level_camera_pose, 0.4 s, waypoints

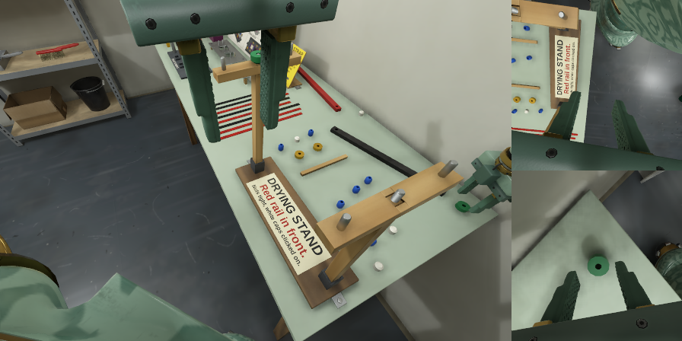R 542 485 309, -1 100 0, -6 0 -100, 46. L -13 120 158, 0 100 0, -94 1 -33, 41. Base. Head 24 50. Camera 1327, 0 77 64, 100 0 0
R635621327499600500494500400046 L497530289500600500406501467041 B500500500 E500500

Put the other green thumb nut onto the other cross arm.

R635624326499600499493499400046
